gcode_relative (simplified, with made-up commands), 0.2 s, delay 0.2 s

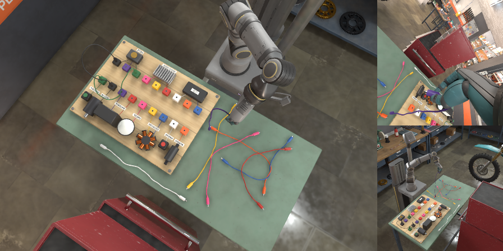R 426 128 381, -3 -18 -98, 99 -16 0, 1, tips 13 29 105, 14 48 106, 6 38 53. Base. Camera 685 124 1159, -20 -12 -97, -53 85 0

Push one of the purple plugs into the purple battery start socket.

G91 G1 X-3.0 Y-38.1 Z-26.6 A-4.8 B0.7 C-0.8 S0.0
